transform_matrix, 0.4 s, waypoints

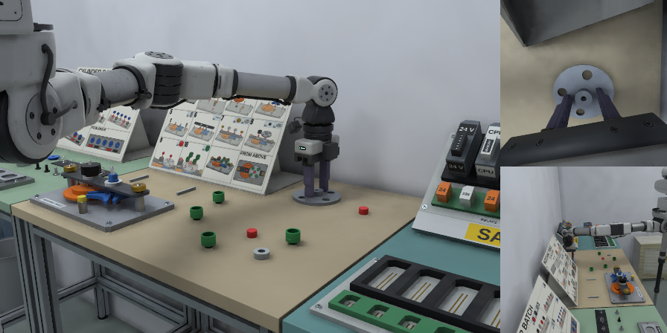R 907 -27 22, 0 0 -100, 100 -6 0, 46. Base. Camera -24 -594 368, 75 61 -26, 63 -78 -2
matrix: 0.064 0.998 0.002 0.907 0.998 -0.064 0.000 -0.027 0.000 0.002 -1.000 0.022; gripper: 0.046
base: 0.000 0.000 0.000

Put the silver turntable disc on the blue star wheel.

matrix: 0.065 0.998 0.002 0.906 0.998 -0.065 0.000 -0.027 0.000 0.002 -1.000 0.022; gripper: 0.020
